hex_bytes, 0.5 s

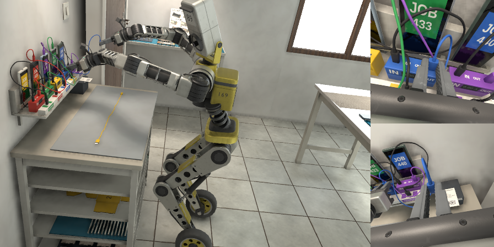R -403 473 1819, -90 43 0, 0 0 100, 11. L -538 579 1632, -91 42 -2, -2 0 100, 15. Base. Camera 792, 6 45 89, 99 -13 0

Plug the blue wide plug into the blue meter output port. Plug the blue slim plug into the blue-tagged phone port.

800800800800800800FF37FD7FE7FC7F98167FABAD800800800
